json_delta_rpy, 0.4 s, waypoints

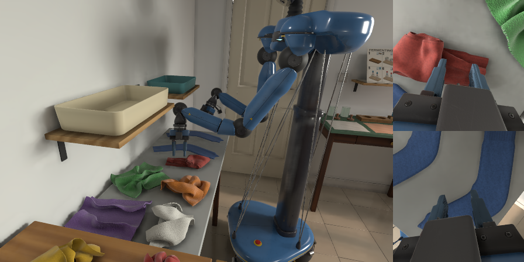R 458 -218 99, 43 31 -85, 57 -82 0, 44. L 556 168 62, -1 28 -96, 100 1 0, 44. Base. Camera 433 1207 577, 3 -94 -35, -100 -5 2

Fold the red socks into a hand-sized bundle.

{"right": {"position": {"x": 0.1, "y": 0.0, "z": -0.1}, "rotation": {"roll": -0.1, "pitch": -0.2, "yaw": -0.1}}, "left": {"position": {"x": 31.4, "y": -2.4, "z": -10.8}, "rotation": {"roll": 0.0, "pitch": 0.0, "yaw": -0.5}, "grip": 0.51}, "base": {"forward": 0.0, "left": -0.4, "turn_left": 0.0}}
